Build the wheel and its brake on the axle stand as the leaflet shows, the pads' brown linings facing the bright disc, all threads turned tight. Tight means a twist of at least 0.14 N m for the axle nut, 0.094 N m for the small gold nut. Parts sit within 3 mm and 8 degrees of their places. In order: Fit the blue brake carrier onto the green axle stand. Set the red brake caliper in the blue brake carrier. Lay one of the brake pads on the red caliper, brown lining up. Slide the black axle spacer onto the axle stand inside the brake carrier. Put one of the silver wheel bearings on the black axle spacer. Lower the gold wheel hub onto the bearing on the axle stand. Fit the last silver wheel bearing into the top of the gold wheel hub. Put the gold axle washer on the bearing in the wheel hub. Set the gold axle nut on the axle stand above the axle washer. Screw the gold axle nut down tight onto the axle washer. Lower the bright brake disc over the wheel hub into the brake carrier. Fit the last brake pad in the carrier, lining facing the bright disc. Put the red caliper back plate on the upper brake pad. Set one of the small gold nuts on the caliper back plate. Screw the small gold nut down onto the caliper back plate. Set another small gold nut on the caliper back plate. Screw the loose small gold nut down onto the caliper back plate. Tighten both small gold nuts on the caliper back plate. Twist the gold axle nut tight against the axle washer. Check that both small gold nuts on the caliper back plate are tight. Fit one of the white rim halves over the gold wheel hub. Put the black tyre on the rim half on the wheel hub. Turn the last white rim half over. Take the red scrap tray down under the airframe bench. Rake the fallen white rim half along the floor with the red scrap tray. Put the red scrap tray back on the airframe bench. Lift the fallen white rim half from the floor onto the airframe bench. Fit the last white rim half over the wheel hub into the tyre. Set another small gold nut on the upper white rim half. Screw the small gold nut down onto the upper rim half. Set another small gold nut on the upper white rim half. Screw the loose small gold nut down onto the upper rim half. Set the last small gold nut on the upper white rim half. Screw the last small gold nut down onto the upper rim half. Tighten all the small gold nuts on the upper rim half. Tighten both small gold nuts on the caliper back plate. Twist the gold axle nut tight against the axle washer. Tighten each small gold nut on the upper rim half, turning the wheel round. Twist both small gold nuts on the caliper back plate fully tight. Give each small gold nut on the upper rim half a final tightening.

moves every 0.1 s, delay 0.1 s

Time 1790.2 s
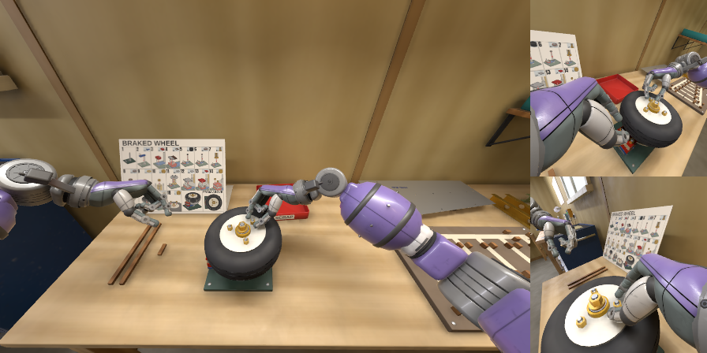C535 R494587334440569459438491578010t516529625i515564626m506544574r490540566e587570280 L440573324567567468457500410009t515470625i515436625m506456574r490460566e379546247 E500534

hold
R499503500500501500500t496499500
R499503499t495499500
Rt494499500
hold
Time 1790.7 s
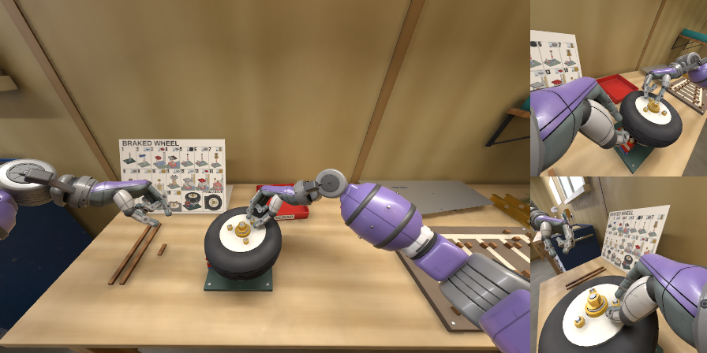C535 R494587334440569460439492579010t518529625i515564626m506544574r490540566e587570280 L440573324567567468457500410009t515470625i515436625m506456574r490460566e379546247 E500534

Rt493499500
hold
R500504500t493498499
Rt492498499
hold
Rt492498500
Rt494500500i500496500
Rt497503501i500494500
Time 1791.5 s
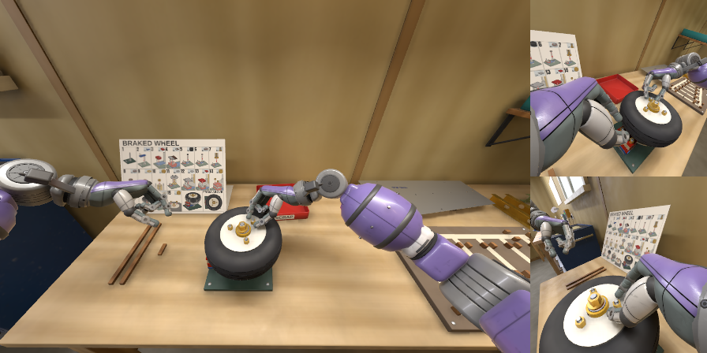C535 R494587334439569460439492579010t517529624i515564626m506544574r490540566e587570280 L440573324567567468457500410009t515470625i515436625m506456574r490460566e379546247 E500534

Rt498503501i501494500
Rt498504500i501494500
Rt497506500i500499500
Ri500499499
Rt496505500
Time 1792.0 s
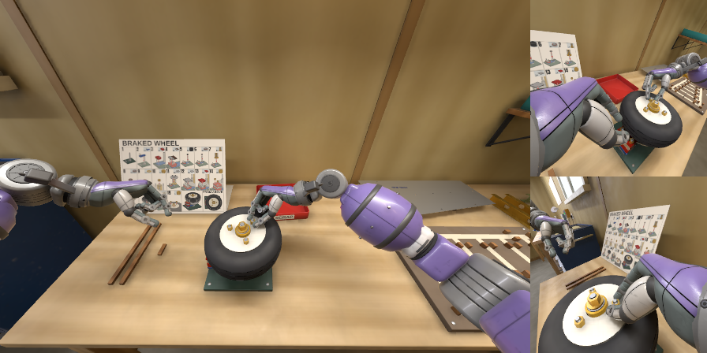C535 R494587334440569460439492579004t519533625i516559626m506544574r490540566e587570280 L440573324567567468457500410009t515470625i515436625m506456574r490460566e379546247 E500534

Rt496503498i501493498
Rt497508497i502487497m500500498r500500498
R499503500t497513495i503482494m500500497r500500497
Rt498514495m500500497r500500497
Rm500500497r500500497
Rm500500497r500500497
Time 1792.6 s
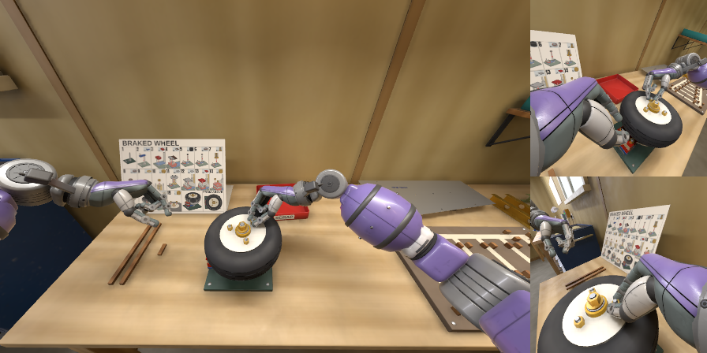C535 R494588334439569460439491579001t519535624i516557626m506544571r490540563e587570280 L440573324567567468457500410009t515470625i515436625m506456574r490460566e379546247 E500534

Rm500500497r500500497
hold
Rm500500497r500501497
Rt498517494i503482493m500500497
R500502499500502500500t499526489i505473487m500500497r500501498
R500502499500504500500t499527488i505472486m500500497r500501498
